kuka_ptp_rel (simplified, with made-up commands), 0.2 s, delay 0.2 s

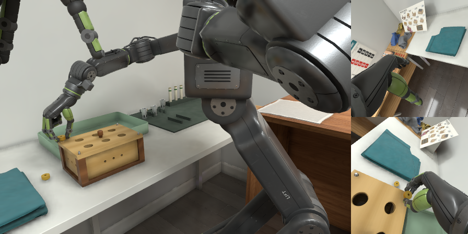R joints 78 11 -95 81 61 -48 32, 520 94 882, -1 0 -100, 68 74 -1, 17, tips 15 31 124, 24 63 125, 6 63 125, -10 40 60, -21 39 54. L joints 103 122 -53 128 99 -99 26, 203 481 1174, -1 0 -100, -94 -34 1, 96, tips 15 12 123, 21 -106 124, 4 -106 125, -13 -107 122, -28 -104 102. Torso joints 436. Base. Camera -26 768 1192, 22 -92 -31, -97 -22 -3

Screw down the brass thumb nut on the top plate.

R: PTP_REL {A1 -1.94, A2 -5.61, A3 1.75, A4 -2.30, A5 -6.91, A6 -15.64, A7 20.56}
R: GRIP(2.1)
R: SET_ring({ring_x -0.4, ring_y 0.8, ring_z -1.0})
